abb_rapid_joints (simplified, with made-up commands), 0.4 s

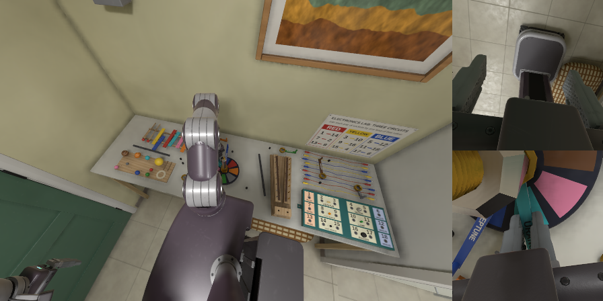R joints 74 52 40 81 -19 15 163, 132 -509 59, -12 9 -99, 61 79 0, 12. L joints -4 20 19 106 0 35 4, 423 159 312, 0 0 -100, 0 -100 0, 94. Torso joints 841. Base. Head -75 58. Camera -41 -69 923, 14 -51 -85, -97 -26 0
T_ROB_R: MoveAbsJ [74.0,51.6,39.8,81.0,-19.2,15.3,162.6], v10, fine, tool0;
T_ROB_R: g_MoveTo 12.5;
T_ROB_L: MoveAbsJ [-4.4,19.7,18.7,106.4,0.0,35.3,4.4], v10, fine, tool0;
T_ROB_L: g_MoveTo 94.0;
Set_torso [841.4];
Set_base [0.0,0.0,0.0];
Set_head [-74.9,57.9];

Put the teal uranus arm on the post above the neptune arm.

T_ROB_R: MoveAbsJ [73.9,51.5,39.7,81.0,-19.1,15.4,162.6], v10, fine, tool0;
T_ROB_R: g_MoveTo 25.5;
Set_base [0.2,0.1,0.0];
